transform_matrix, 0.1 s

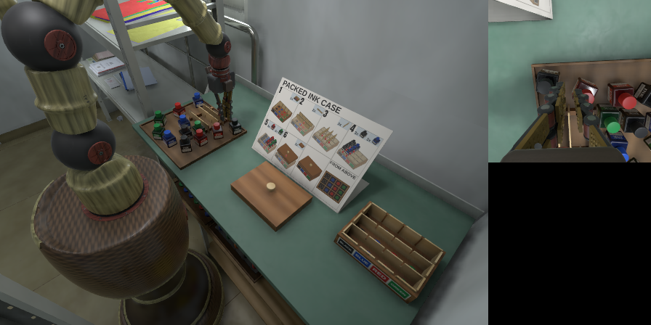R 449 289 111, 0 -1 -100, -94 -34 0, 13. Base. Camera 231 -543 715, 23 66 -72, 94 -35 -2
matrix: 0.344 -0.939 0.001 0.449 -0.939 -0.344 -0.015 0.289 0.014 0.004 -1.000 0.111; gripper: 0.013
base: 0.000 0.000 0.000

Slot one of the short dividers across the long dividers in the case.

matrix: 0.352 -0.936 0.005 0.431 -0.936 -0.352 -0.005 0.341 0.007 -0.003 -1.000 0.110
